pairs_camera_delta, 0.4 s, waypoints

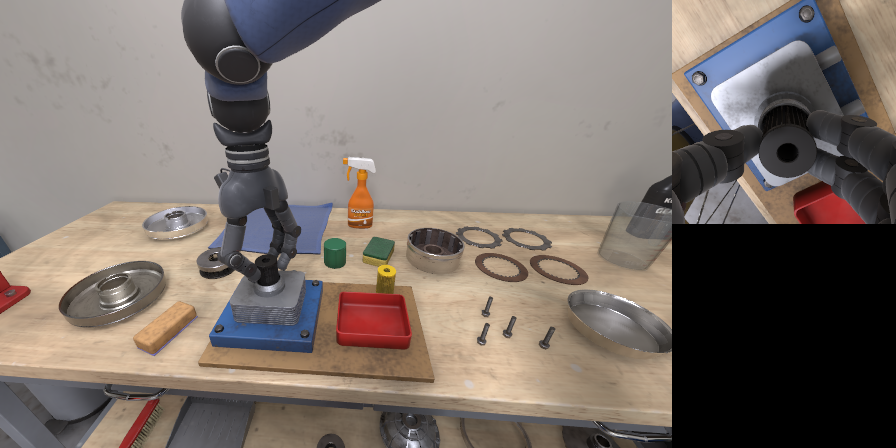R -126 71 488, 1 88 47, 60 -38 70, 29, tips 0 -26 176, 15 25 177, -15 26 177. Camera 432, 0 -88 -47

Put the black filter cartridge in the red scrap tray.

position x=+1 y=-9 z=-4 grip=-15 thumb thumb_x=+0 thumb_y=+23 thumb_z=-9 index index_x=+0 index_y=-18 index_z=-6 middle middle_x=+0 middle_y=-17 middle_z=-6
